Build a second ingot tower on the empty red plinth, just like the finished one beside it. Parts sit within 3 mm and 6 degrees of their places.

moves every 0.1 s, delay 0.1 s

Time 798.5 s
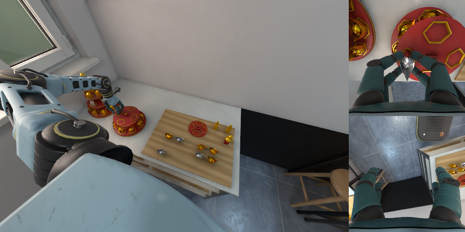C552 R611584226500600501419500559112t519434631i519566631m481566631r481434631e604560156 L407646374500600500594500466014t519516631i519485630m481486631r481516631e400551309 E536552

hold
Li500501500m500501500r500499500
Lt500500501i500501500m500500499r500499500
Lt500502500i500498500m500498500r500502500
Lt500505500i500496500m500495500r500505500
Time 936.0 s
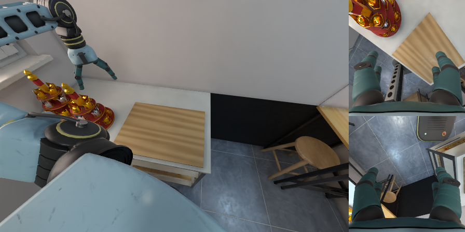C552 R611584226500600501419500559112t519434631i519566631m481566631r481434631e604560156 L418575357500600500585500552112t519566631i519434631m481434631r481566631e395524284 E536552

done
